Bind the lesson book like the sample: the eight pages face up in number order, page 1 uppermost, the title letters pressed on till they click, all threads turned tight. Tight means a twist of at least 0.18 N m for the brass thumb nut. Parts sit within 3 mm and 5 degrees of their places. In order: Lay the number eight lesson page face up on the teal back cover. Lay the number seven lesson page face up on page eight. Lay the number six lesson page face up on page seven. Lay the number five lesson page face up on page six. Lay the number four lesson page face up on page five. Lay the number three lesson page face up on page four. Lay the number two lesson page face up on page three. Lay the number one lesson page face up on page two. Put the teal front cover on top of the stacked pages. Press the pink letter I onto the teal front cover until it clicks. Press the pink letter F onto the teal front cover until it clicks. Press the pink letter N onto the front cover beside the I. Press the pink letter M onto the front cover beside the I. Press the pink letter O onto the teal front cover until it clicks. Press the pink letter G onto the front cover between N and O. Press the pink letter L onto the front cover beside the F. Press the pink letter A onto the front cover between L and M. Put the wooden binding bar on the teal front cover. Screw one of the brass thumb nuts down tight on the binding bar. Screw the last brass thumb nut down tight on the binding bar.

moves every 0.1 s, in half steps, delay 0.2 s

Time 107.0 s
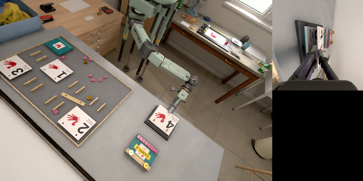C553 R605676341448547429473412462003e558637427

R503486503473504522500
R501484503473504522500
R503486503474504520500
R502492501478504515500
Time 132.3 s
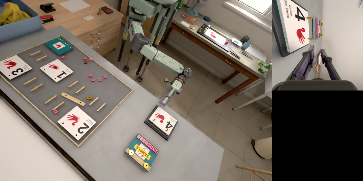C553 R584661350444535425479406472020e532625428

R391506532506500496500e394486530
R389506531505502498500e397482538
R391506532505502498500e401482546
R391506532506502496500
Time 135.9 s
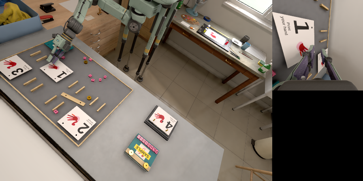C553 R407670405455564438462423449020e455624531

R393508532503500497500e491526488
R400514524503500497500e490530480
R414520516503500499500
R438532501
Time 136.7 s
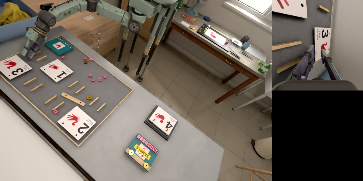C553 R376677411457568440460426445020e452636524

hold
hold
hold
R496508494
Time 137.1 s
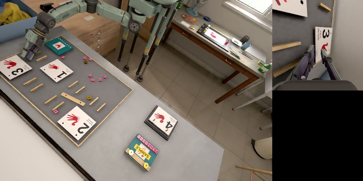C553 R376678411457567440460426445020e452636524

R490516486
R490522481
R489520483
R488518485
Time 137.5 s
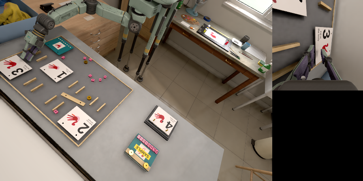C553 R375681408457567440460426445020e452638521

R488518485500502500500
R492512487e500500481
R494504492
R497500497
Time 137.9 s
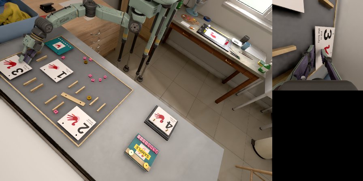C553 R373684405457568440460426446020e451640516

R499500497
hold
R500500500500500500480
hold
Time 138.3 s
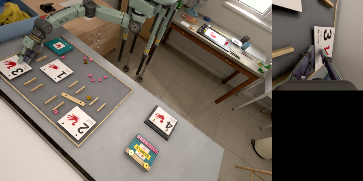C553 R372684405456567441460426446020e451640515

hold
hold
hold
hold
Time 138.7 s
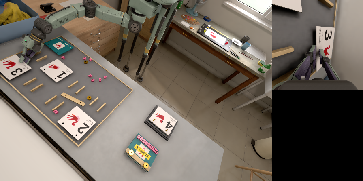C553 R372684405456567440460426446009e451640515

hold
hold
hold
R500478500497500501500
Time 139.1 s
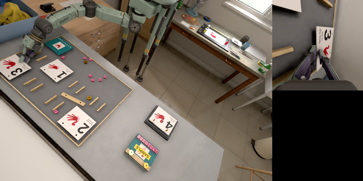C553 R372684405456567440461425446008e451640516

R500446500494500506500
R507414498488500509500e503464522
R519406494487500508500e507454528
R554422485488500509500e509454535
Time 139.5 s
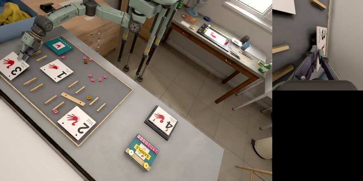C553 R372674405453561437464421450003e452636519

R586452478491500507500e510456533
R606478472e510458525
R610492471496500501500
R612500472497500501500
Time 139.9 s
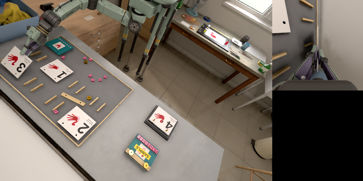C553 R388662400450555433468416456002e454627525

R610500471497500501500
R610500471497498501500e500496494
R614498470496498501500e500496487
R613498470497500503500e498498480
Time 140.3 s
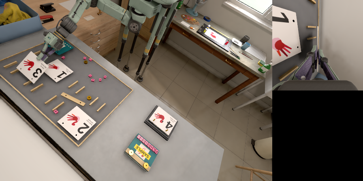C553 R411662394449553432469415458002e454625526

R610500471e498498470
R610500471497500501500e498502459
R612498472497500501500e499500455
R610498471497500501500e500500447
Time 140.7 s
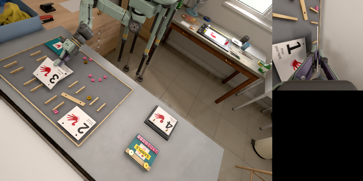C553 R438662387448550431470413460002e454624520

R610498471497500503500e504492440
R610500471e507492432
R613500470497500501500e510494425
R613498470497500501500e514494418
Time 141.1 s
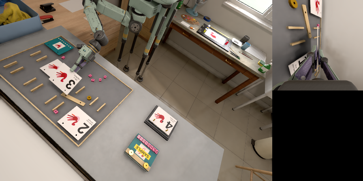C553 R461662381447548430472412462002e454623508

R610498471497500503500e519494416
R612498472497500503500e528492410
R612498472497500501500e533494408
R614498470497500501500e541494402
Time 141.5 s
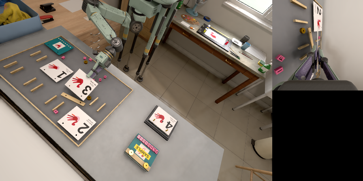C553 R481661376446546429473411463002e458622490

R612500472497500501500e547496404
R610500471497500503500e555498405
R610498471497500503500e562498408
R614498470e571500408
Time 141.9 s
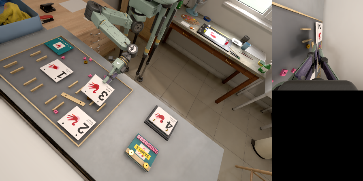C553 R504661369446543428474410465002e468621470

R609498473497500501500e575504414
R612498472497500503500e580506418
R610498471495500502500e586506424
R612500472e592504431
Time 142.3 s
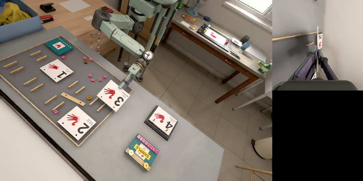C553 R528660363445541427475409467002e483622451

R612498472497498501500
R612498472497498503500
R612498472
R612500472497500503500e606510457
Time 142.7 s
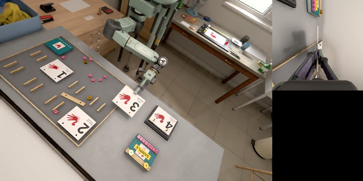C553 R554660356444538426477408469002e503624437

R614498472495500502500e610508465
R614498472495500502500e612512472
R610502471494498504500e612518478
R610508471489498507500e615522486
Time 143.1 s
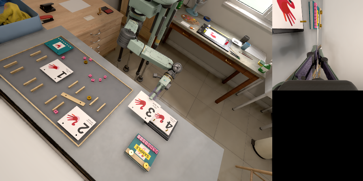C553 R574660350443536426478407472002e526626429

R609516473486498510500e622532492
R605526473480498514500e623540501
R594534474478498515500e616546509
R564542482483496513500
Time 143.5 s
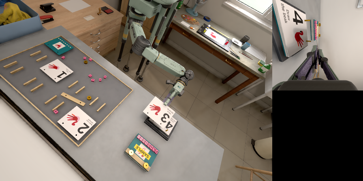C553 R597663344440525424485403480002e552633427

R533544490489496507500
R510532495495498502500
hold
hold
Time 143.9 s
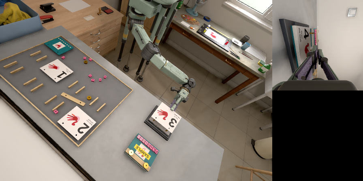C553 R606671342440514421492401489002e564641428

R498500499
hold
hold
R500508500
R500514500
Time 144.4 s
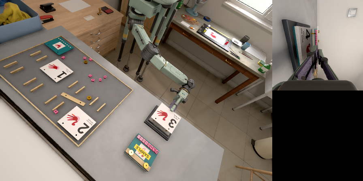C553 R606671342440514421491401489002e564641428

R500520500
R500522500
R502528501502500501500
R502528501
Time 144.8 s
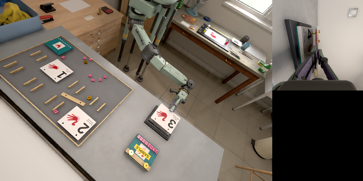C553 R606674342440514421492401489002e564643428

R502520501
R500510500
hold
hold
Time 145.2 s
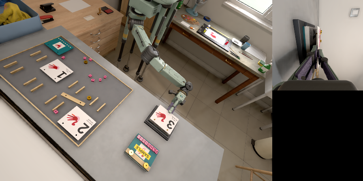C553 R606679342440513421492401489002e565646428

R500496500512500491500
R500494500523500483500
R498490499529500478500e479474495
R500492500531500479500e480474497
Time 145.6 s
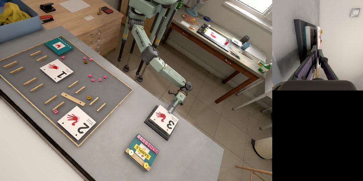C553 R606678342441519422489402485002e563644428

R500492500528500480500e486476497
R500492500525500483500e485484499
R500496500517500489500
hold
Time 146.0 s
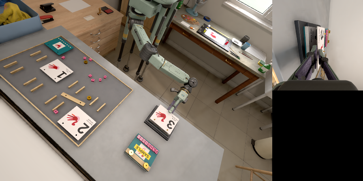C553 R606676342445542427475409467004e559639427

hold
hold
R502496501491500507500
R501490503479500516500
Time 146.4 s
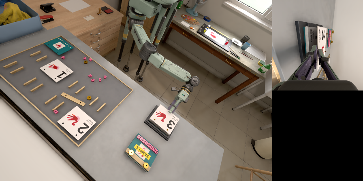C553 R606676342447546429472411463004e559639427

R502484501473502522500
R502484501471502522500
R501488503474500519500
R501492503479500516500
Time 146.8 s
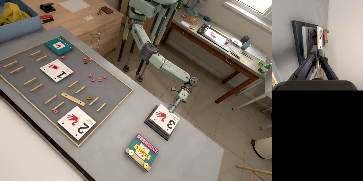C553 R606674342442529424482404476002e563641428

R500500500488500511500
R500510500
R500518500
R500520500
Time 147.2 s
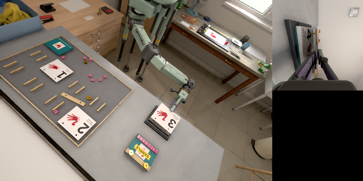C553 R607673342440514422492401488002e564643428

R500514500e504500501
hold
R500500500
hold
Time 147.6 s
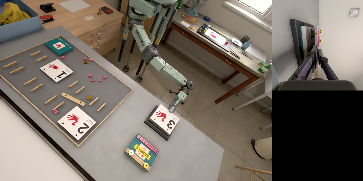C553 R606676342440514421492401488002e565643428

R500502500
R500510500
R500518500
R500516500
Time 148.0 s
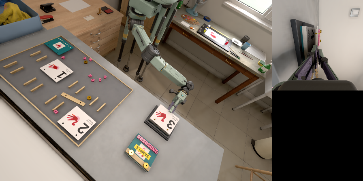C553 R607678342440515422492401488002e565644428

R500506500
hold
hold
R500500500500500500510
R500500500500500500507
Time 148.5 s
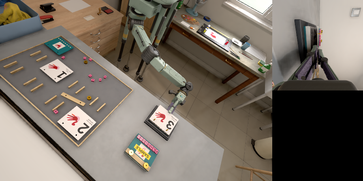C553 R607679342440514422492401488002e565645428

hold
hold
R501500503
R504500506
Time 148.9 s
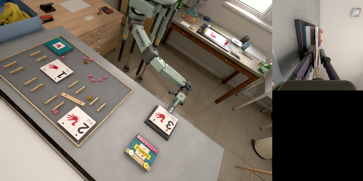C553 R607679342440514422492401488013e565645428

R507500509
R510500514
R511486517503500497507
R509464516509500493500
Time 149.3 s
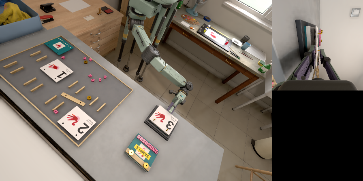C553 R608679344440514422492401488013e566645428

R487444508512502489500
R449438495514502490500
R417442481515500488500e411444488
R400450477515500488500
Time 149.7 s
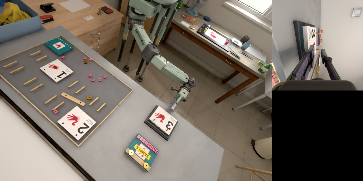C553 R607671346440523423486403482020e559638427

R395466480514500490500
R392480481512500491500
R388494486512500491500e397480508
R389502490511500493500e400486513
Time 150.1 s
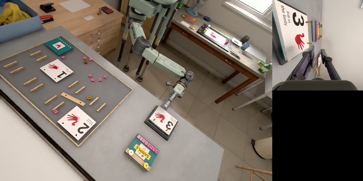C553 R586662342443535426479406472020e537630427

R388508492511500493500e402490518
R388512492509500493500e403496523
R386512493509500493500e405498528
R386514493511500493500e410500532
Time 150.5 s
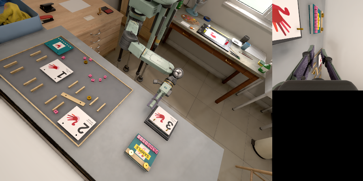C553 R560663340446544429473410464020e516627431

R390514493511500493500e418504535
R388512492509500493500e421506538
R386514493509500493500e424504541
R386512493509500493500e430502543
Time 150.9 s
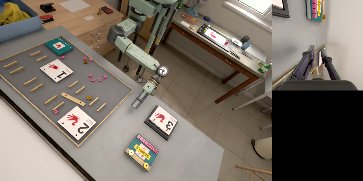C553 R539665339448551432470414459020e498628438

R388512494511500493500e436506543
R388512494511500493500e443508541
R388512494509500493500e447510541
R388512494509500493500e455508537
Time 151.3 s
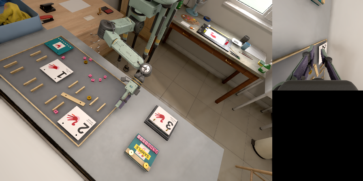C553 R515668338451559436465419453020e485629447

R393516492509498493500e460512535
R400522488508498494500e470518525
R421532485506500496500e483520513
R456538480
